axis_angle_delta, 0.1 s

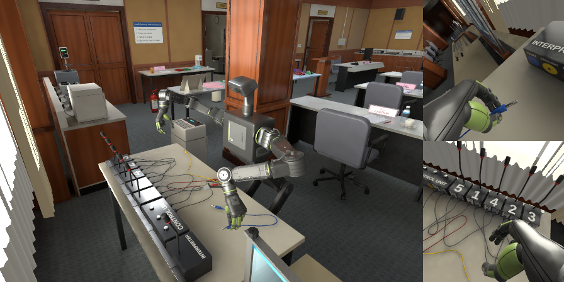R 382 -340 1079, -34 36 -87, 93 0 -37, 44, tips 15 17 124, 24 76 125, 7 77 125, -10 41 66, -21 39 60. L 441 390 873, 3 -1 -100, -16 -99 1, 7, tips 15 -34 124, 24 -57 125, 6 -56 125, -10 -41 57, -22 -42 52. Base. Camera 983 1023 1642, -52 -75 -40, -82 57 0

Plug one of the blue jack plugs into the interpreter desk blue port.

right position: 0.1 0.0 0.0; gripper: 4.5; thumb: 0.0 -0.1 0.0; middle: 0.0 0.1 0.0; ring: 0.0 0.0 0.0; little: 0.0 0.0 0.0
left position: 2.7 3.9 -1.3; rotation: 0.04 0.01 1.00 13.5; gripper: 0.0; thumb: 0.1 -1.4 -0.4; index: -0.1 0.7 -0.2; middle: 0.0 0.7 -0.3; ring: -0.1 -0.1 0.0; little: 0.0 0.0 -0.1
base: 0.0 0.0 0.0
